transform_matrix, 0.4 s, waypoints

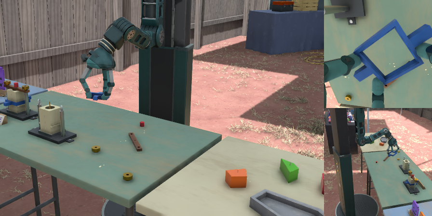R 421 -62 156, 19 0 -98, -64 76 -12, 66, tips 0 -35 153, 57 33 152, -20 11 153. Base. Camera 1579 559 555, -90 -30 -32, -33 95 2
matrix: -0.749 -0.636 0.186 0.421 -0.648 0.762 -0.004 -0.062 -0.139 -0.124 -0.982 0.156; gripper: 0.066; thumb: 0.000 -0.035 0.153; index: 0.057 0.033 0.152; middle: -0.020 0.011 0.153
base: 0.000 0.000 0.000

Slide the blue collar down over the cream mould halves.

matrix: -0.962 -0.267 0.049 0.487 -0.268 0.963 -0.012 -0.186 -0.044 -0.024 -0.999 0.160; gripper: 0.052; thumb: 0.000 -0.032 0.152; index: 0.036 0.021 0.152; middle: -0.017 0.010 0.152
